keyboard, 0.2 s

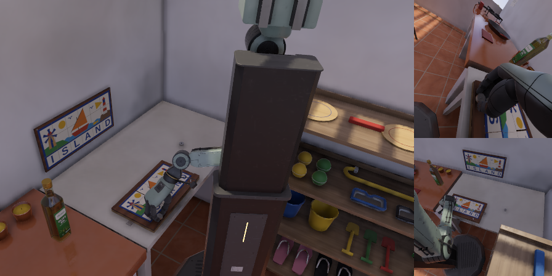R -113 1103 942, 1 100 0, -78 1 -63, 15, tips 14 37 148, 31 71 149, 8 72 150, -14 48 74. Base. Camera 1145, 5 59 81, 100 -8 0

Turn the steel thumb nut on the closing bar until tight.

> a1 e9 x15 thumb 2 7 -5 index -1 -2 -2 middle -1 -3 -2 ring 0 1 -2
